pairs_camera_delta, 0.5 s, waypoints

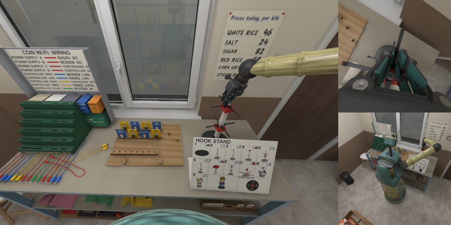R 343 -77 754, -7 51 86, 98 -12 16, 13. Base. Camera 772, 0 -78 -63

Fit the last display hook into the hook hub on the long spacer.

position x=+1 y=-2 z=-3 grip=+12 | base forward=+0 left=+0 turn_left=+0.0
